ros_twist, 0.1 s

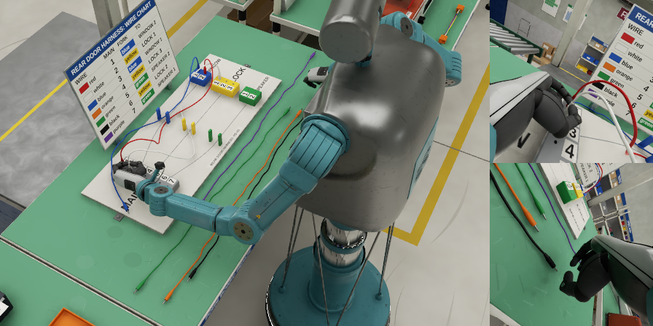R 275 -371 32, 6 -36 -93, 100 5 4, 5, tips 18 32 106, 18 62 108, 7 43 74. L 629 230 60, 52 -79 -34, -84 -55 -1, 0, tips 19 -38 104, 20 -53 106, 6 -44 64. Base. Camera -252 1070 1443, 32 -56 -77, -87 -49 -1

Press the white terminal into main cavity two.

right_twist: {linear: {x: 0.000, y: 0.000, z: 0.000}, angular: {x: 0.00, y: 0.00, z: 0.00}}
right_gripper: {position: 0.006}
right_thumb: {thumb_x: 0.000, thumb_y: 0.000, thumb_z: 0.000}
right_index: {index_x: 0.000, index_y: 0.000, index_z: 0.000}
right_middle: {middle_x: 0.000, middle_y: 0.000, middle_z: 0.000}
left_twist: {linear: {x: 0.005, y: 0.002, z: 0.016}, angular: {x: 0.00, y: 0.00, z: 0.00}}
left_gripper: {position: 0.000}
left_thumb: {thumb_x: -0.005, thumb_y: 0.080, thumb_z: 0.041}
left_index: {index_x: -0.016, index_y: -0.095, index_z: 0.040}
left_middle: {middle_x: 0.000, middle_y: 0.000, middle_z: 0.020}
cmd_vel: {linear: {x: 0.000, y: 0.000}, angular: {z: 0.00}}
